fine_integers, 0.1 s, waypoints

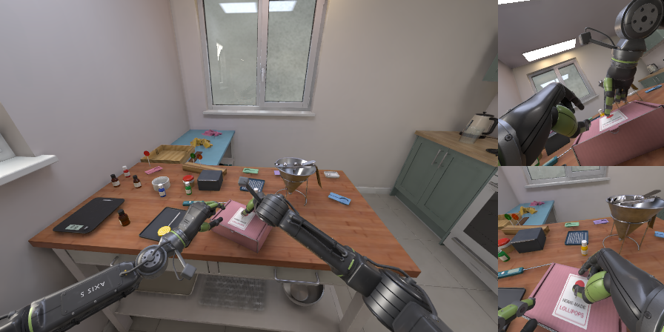R 602 52 76, 27 58 -77, 91 -42 0, 11, tips 14 30 124, 15 68 125, 6 43 74, -10 40 66, -22 39 59. L 544 131 106, 72 -50 -49, -46 19 -87, 12, tips 15 -27 125, 15 -66 126, 7 -43 74, -10 -40 66, -21 -39 59. Base. Camera 114 8 520, 88 6 -47, 7 -100 0
60216,5186,7625,-22318,-14333,-8079,1098,1373,2991,12405,1470,6837,12548,639,4340,7446,-993,4022,6580,-2161,3914,5933,54367,13108,10617,-12230,20645,-12812,1233,1549,-2722,12462,1527,-6567,12572,659,-4342,7428,-975,-3985,6552,-2113,-3898,5935,0,0,0

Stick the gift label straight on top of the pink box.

60008,5206,6627,-22324,-14368,-8089,1078,1391,2972,12436,1466,6494,12546,627,4336,7483,-995,4025,6627,-2130,3947,5942,55593,16145,12115,-12484,20574,-12180,1118,1534,-2787,12462,1520,-6545,12571,653,-4345,7401,-978,-3990,6568,-2088,-3905,5895,-12,-51,4
